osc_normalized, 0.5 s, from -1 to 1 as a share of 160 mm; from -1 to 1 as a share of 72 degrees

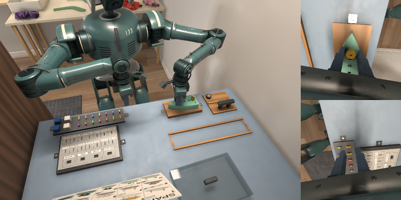R 359 -42 152, -1 -1 -100, 100 0 -1, 23. L 382 214 73, 1 0 -100, -96 30 -1, 29. Base. Camera 893 -123 743, -63 24 -74, 35 94 0

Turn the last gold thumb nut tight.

[0.000, 0.000, 0.000, 0.000, 0.000, 0.000, 0.59, 0.000, 0.000, 0.000, -0.004, 0.003, 0.832, 0.47, 0.000, 0.000, 0.000]
